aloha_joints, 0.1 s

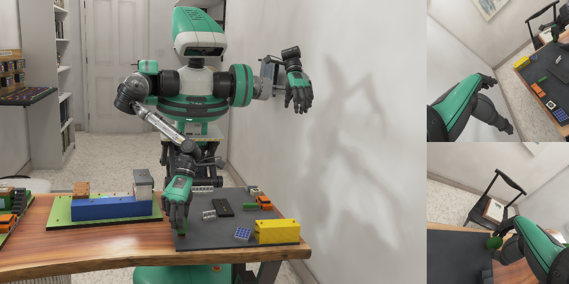R joints 94 14 -114 59 60 -61 90, 676 -116 829, 1 1 -100, 88 -48 0, 25, tips 15 25 124, 25 65 125, 7 65 125, -10 40 61, -21 40 55. L joints -37 80 80 136 89 -90 36, 361 328 1125, 0 -1 -100, -100 1 0, 96, tips 15 12 123, 21 -106 124, 4 -106 125, -13 -107 122, -28 -104 102. Torso joints 250. Base. Camera 1654 -231 1336, -95 19 -25, 19 98 5
[-0.650, 1.389, 1.402, 2.376, 1.549, -1.572, 0.622, 1.00, 0.015, 0.012, 0.123, 0.021, -0.106, 0.124, 0.004, -0.106, 0.125, -0.013, -0.107, 0.122, -0.028, -0.104, 0.102, 1.645, 0.253, -1.991, 1.032, 1.056, -1.063, 1.578, 0.26, 0.015, 0.025, 0.124, 0.025, 0.065, 0.125, 0.007, 0.065, 0.125, -0.010, 0.040, 0.061, -0.021, 0.040, 0.055, 0.250, 0.000, 0.000, 0.000]

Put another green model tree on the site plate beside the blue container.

[-0.651, 1.389, 1.401, 2.378, 1.547, -1.572, 0.623, 1.00, 0.015, 0.012, 0.123, 0.021, -0.106, 0.124, 0.004, -0.106, 0.125, -0.013, -0.107, 0.122, -0.028, -0.104, 0.102, 1.717, 0.383, -2.022, 1.202, 1.055, -1.045, 1.568, 0.11, 0.017, 0.037, 0.122, 0.023, 0.058, 0.124, 0.006, 0.061, 0.124, -0.010, 0.040, 0.059, -0.021, 0.041, 0.054, 0.251, 0.000, 0.000, 0.000]
